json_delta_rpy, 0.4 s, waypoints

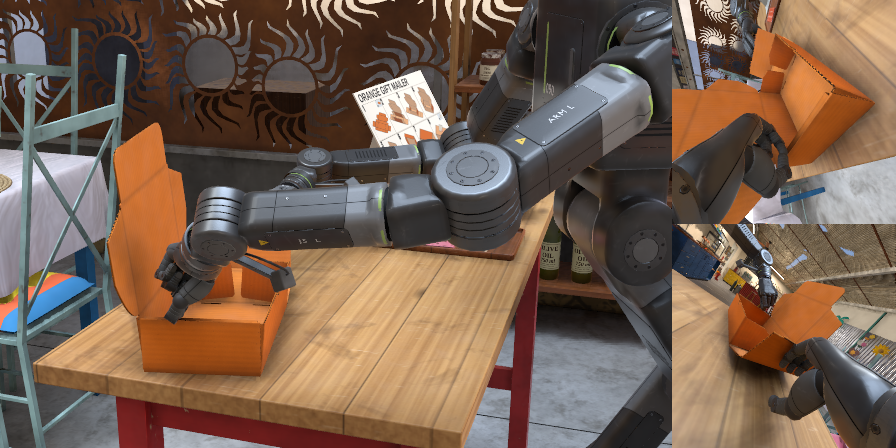R 510 -229 52, 34 46 -82, 48 66 57, 45, tips 15 16 124, 21 77 125, 4 76 126, -12 78 122, -28 79 109. L 648 144 81, 54 -9 -83, 16 99 -1, 0, tips 16 -41 106, 20 -50 107, 6 -45 63, -10 -43 56, -22 -42 51. Base. Camera 550 1334 574, -10 -95 -29, -99 11 0

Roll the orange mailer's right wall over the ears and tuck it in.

{"right": {"position": {"x": 12.1, "y": 39.9, "z": 23.5}, "rotation": {"roll": 0.0, "pitch": 0.1, "yaw": 4.4}, "thumb": {"thumb_x": 0.1, "thumb_y": -0.4, "thumb_z": -0.3}, "index": {"index_x": 0.0, "index_y": 0.3, "index_z": 0.2}, "middle": {"middle_x": 0.0, "middle_y": 1.0, "middle_z": 0.0}, "ring": {"ring_x": 0.0, "ring_y": 0.1, "ring_z": 0.0}, "little": {"little_x": 0.1, "little_y": -0.1, "little_z": 0.0}}, "left": {"position": {"x": -0.7, "y": 0.5, "z": -6.7}, "rotation": {"roll": 0.4, "pitch": 0.2, "yaw": 0.0}, "thumb": {"thumb_x": 4.0, "thumb_y": -17.2, "thumb_z": -11.3}, "index": {"index_x": 3.5, "index_y": 15.1, "index_z": -11.7}, "middle": {"middle_x": -0.1, "middle_y": 1.0, "middle_z": 1.3}, "ring": {"ring_x": -0.3, "ring_y": 0.5, "ring_z": -0.4}, "little": {"little_x": 0.7, "little_y": 1.1, "little_z": 1.0}}}
